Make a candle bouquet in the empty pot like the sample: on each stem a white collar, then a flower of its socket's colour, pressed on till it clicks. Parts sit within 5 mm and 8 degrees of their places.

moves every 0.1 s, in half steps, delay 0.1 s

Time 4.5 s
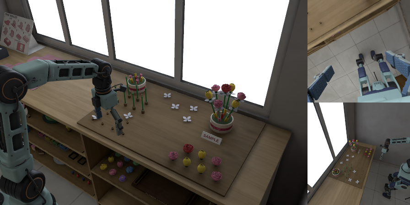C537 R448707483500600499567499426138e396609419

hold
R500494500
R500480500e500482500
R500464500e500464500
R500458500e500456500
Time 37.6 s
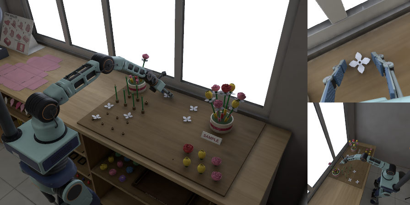C537 R515781647545579541567500426064e435675565

hold
hold
R500492500500500500496
R500480500
R496464500500496500500
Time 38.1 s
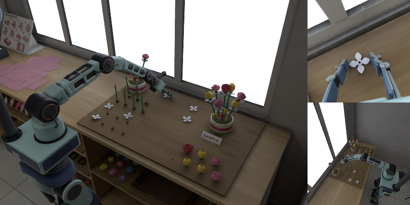C537 R515779647545579542567500426062e435673564

R490450498500490500500
R479446494499482502500
R469444492499474502500
R460444491499466502500
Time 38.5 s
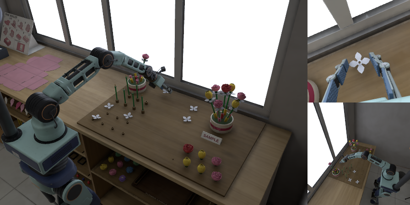C537 R512769646541579546574500433062e438661558

R454444491499462502500
R450446490499462502500
R449450489499462502500
R447452488501460503500
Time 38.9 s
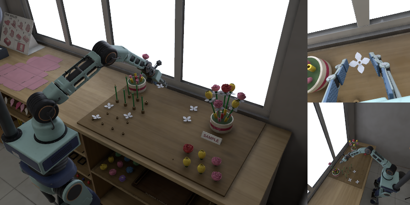C537 R500755643525579555591500459062e445650543

R445452488501460503500
R443454487499462502500
R440458488499462502500
R438460487502460501500
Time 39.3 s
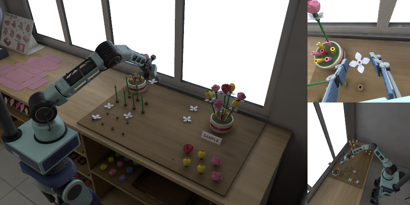C537 R489746641510579560599500483062e451646529

R439464485501462503500
R435470484499462502500
R435478484499464502500
R445496488499470502500
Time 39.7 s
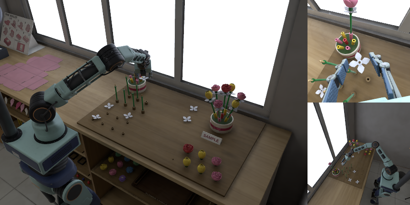C537 R475738638492579560599500512062e454645520

R459510491499476502500
R474520495499484502500
R490518498
R498512499
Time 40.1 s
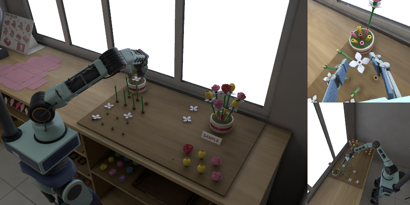C537 R467740636482579558596501527062e456649518

hold
hold
hold
R500502500
R500506500
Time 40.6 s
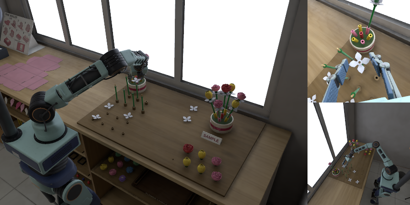C537 R467742636482579558596501527062e456649518

R500510500
R500510500
R500512500
R500512500
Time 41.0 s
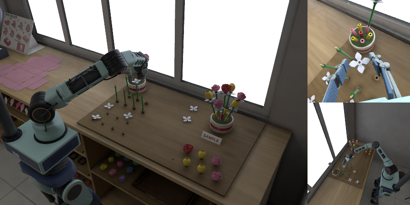C537 R467744636482579558596501527062e457650519

R500510500
R500510500
R500512500
R500512500
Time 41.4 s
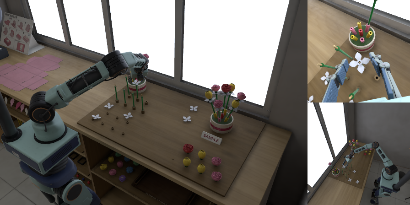C537 R467746636482579558596501527062e457652519

R500510500
R500508500
R500508500
hold
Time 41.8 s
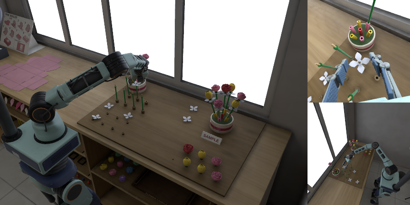C537 R467748636482579558596501527062e458653520

hold
hold
R500500500500500500513
hold
hold
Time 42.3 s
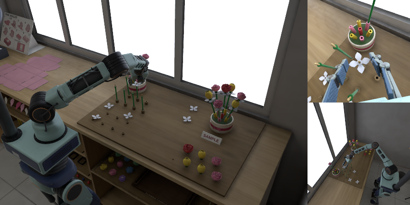C537 R467748636482579558596501527068e458653520

hold
R501494498e505504493
R500486496e502496490
R502478490
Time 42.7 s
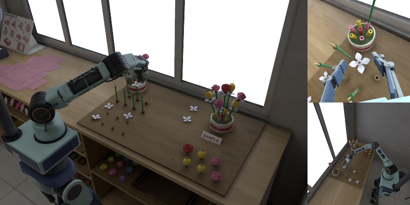C537 R467747635482579558596501527076e458653518

R506468483500504500500
R515466467499512497500
R518474447497520497500
R524484430496528499479
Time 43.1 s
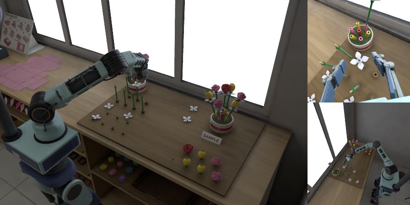C537 R469741630487580559598500521076e455643513

R529494419494532498500
R532500411495536496500
R530502411495536496500
R530504409494534498500
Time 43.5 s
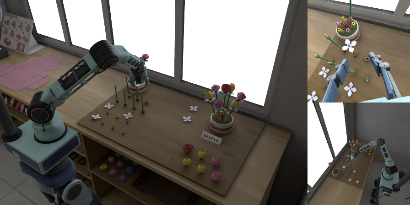C537 R476740612504582558600498496054e446629505

R534508406496536499500
R532508405496536499500
R532510403496534499500
R533512401499534497500
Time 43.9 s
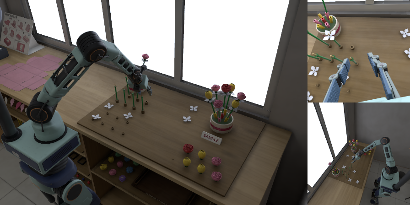C537 R483742591520583552595496469055e437620501

R534514399501534498500
R534514399501532498500
R534514399501530496500
R534516399503528497500
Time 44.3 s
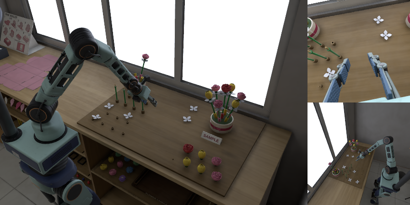C537 R490745569534582546584495446055e433617495

R534518399504526495500
R536518400507524494500
R535518402507522494500
R535518402507520492500
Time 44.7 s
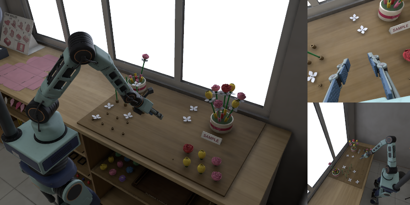C537 R499749544547578542571496429055e435619483

R537520403508518490500
R537522403510518491500
R537522403511516489500
R538524401511514487500
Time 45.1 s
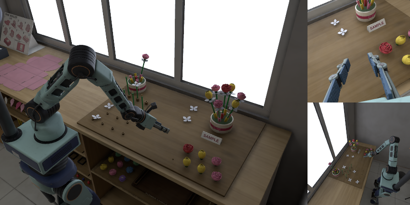C537 R507753526556572541561497421055e437627466

R539524403511514487500
R541526404511514487500e491566400
R542528407512512485500e485576398
R543530416512510485500
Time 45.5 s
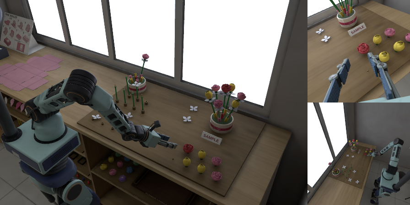C537 R517759502569560541552499415055e436641444

R542536430511510489500
R536534451507506492500
R524524477504504495500
R514516492
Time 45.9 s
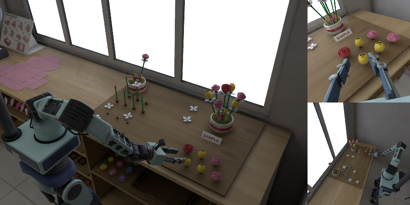C537 R524765491574553541548501412055e434655433

hold
hold
hold
R505506504
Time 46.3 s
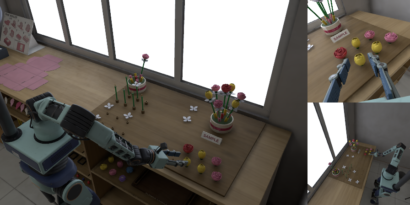C537 R526767491574553541547501412055e435656433

R511516506
R518528509
R522534510
R523534513
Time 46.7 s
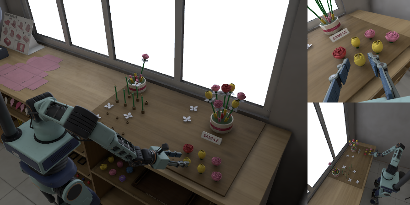C537 R529771493574553541547501412055e439662434

R521532512
R514522508
R509514504
hold
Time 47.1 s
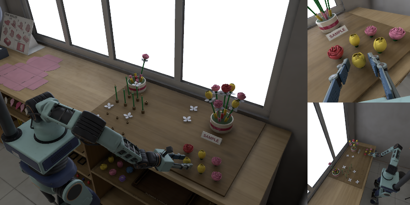C537 R533777495574553541547501412055e443667436

hold
hold
R500500500500500500479
hold
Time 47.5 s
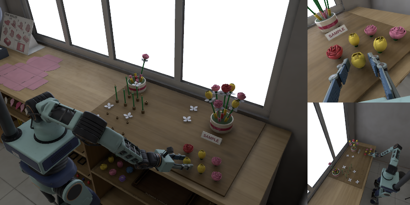C537 R533777495574553541547501412053e443667436

hold
hold
hold
hold
R500490500500500500493
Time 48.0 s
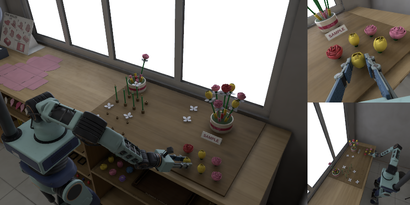C537 R533777495574553541547501412035e443667436

R500480500
R497468507
R491458518500498500500
R482452540500492500500e491458512
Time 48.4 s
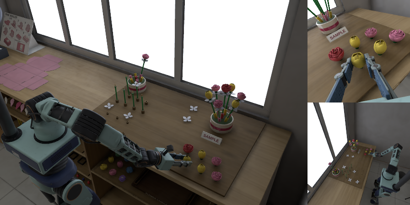C537 R532772496574553541547501412034e442660438

R472454562500488500500e495458518
R464456578500488500500e502456529
R460460588500486500500
R458464593500484500500
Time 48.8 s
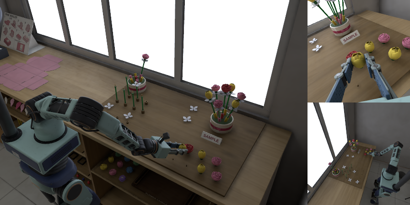C537 R525762510571553546554501416034e442651444

R458466593500486500500
R457466595502486501500
R458468593502486501500
R458470593500486500500
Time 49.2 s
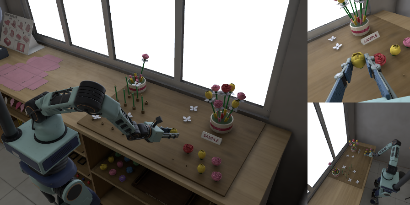C537 R516755531565553554563501422034e444642455

R458472593500486500500
R458474593500484500500
R456474594500484500500e507478550
R457474597500486500500e506480552
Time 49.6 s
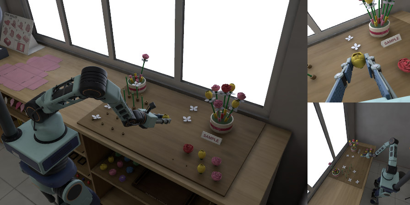C537 R506749551559554561571501430034e446636467

R457476597501486503500e505480555
R456476594501484503500e503480559
R455476596500484500500e503482561
R455478596500486500500e503486561
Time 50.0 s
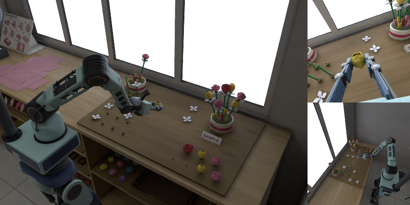C537 R495743575550554567580501439034e447631480

R457480595500486500500e501488560
R457480597500486500500e498490561
R454482598500486500500
R455484596500486500500
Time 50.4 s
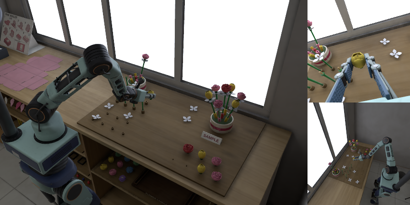C537 R486739593544554571585501447034e447629494

R455484596502486501500
R456486594502486501500
R456488594500486500500
R455492596500486500500
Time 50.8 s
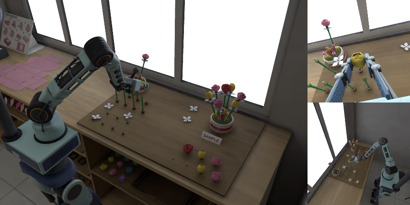C537 R475736617535554576590502457034e445629509

R456498593500486500500
R465508576500488500500e505522549
R475516555500492500500e509526538
R486518531502496501500
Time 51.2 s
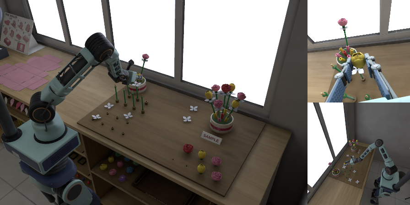C537 R467737632529555579593502465034e445633520

R493518512
R499510502500498500500
hold
hold
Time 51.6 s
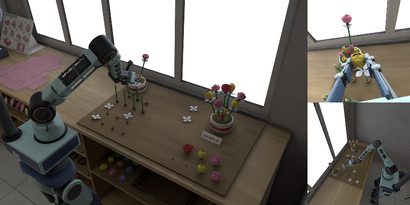C537 R466740635527554579594502466035e447635522

hold
R500502500
R500506500
R500508500
R500510500
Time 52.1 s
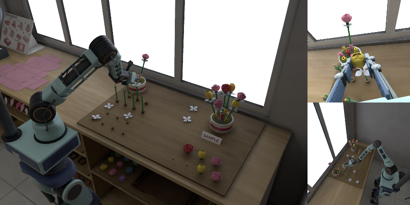C537 R466740635527554579594502466035e447636522

R500512500
R500512500
R500510500
R500510500
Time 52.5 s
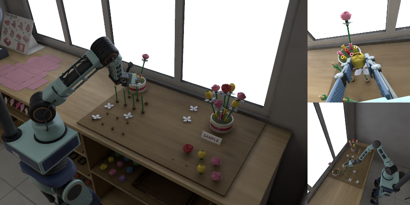C537 R466743635527554579594502466035e448638523

R500510500
R500512500
R500512500
R498512499
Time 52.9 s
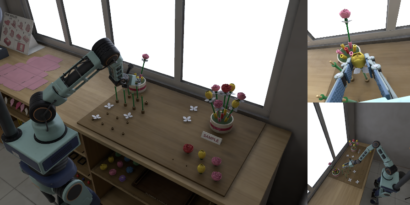C537 R466745635528554580594502466035e449640523

R499518497497500501500
R499522497
R499522497497500503500
R499528497
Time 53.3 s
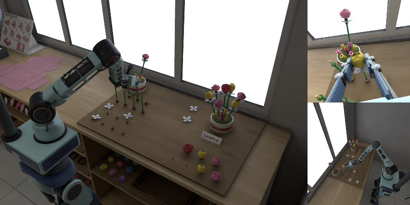C537 R466745636528553580594502466034e450641523

R499532497
R501504503500500500500
hold
hold
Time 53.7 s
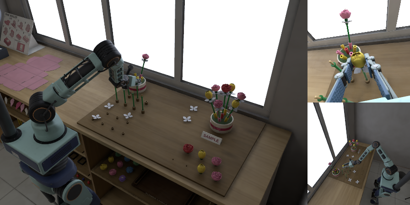C537 R466745636528552581594502466034e450641523

hold
hold
hold
R501494498
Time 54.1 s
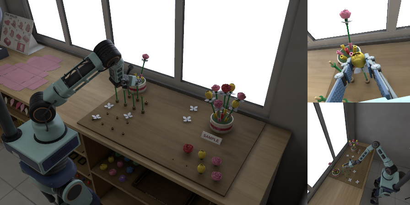C537 R466745636528552581594502466034e450641523

R501484498
R502466501
R501452503498500499500
R500442511
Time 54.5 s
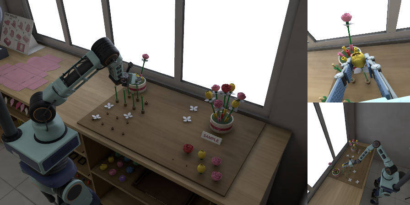C537 R466739636528553580594502466034e447636522

R495440524496500499500
R493440547493502497500
R490444567489502496500
R487452579487504495500
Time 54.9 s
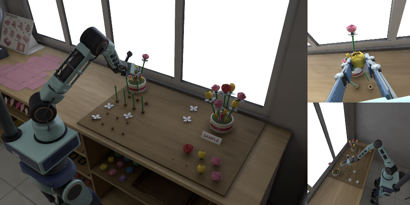C537 R465726645529557577594499466034e434625529

R488460583488504498500
R488466583488504498500
R490474577489504496500
R489476579489504494500
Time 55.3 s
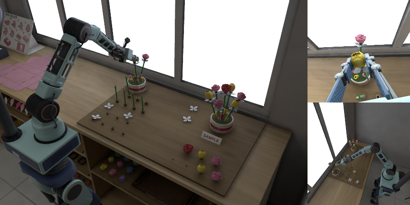C537 R463719663532564570593494464034e413623548

R489480586489504496500
R486482593489504496500
R486490598488504493500e433584586
R488500600488504493500e461604579
